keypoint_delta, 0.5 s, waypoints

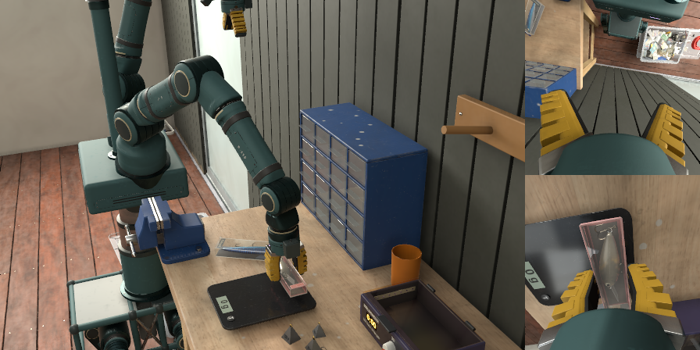R 25 754 1099, 5 100 2, 94 -5 33, 38. L -98 332 1742, 0 100 0, -33 0 94, 87. Camera 823, -2 42 91, 100 4 0

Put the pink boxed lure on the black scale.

R500522500533497512467501489 L500500500499500504501500496
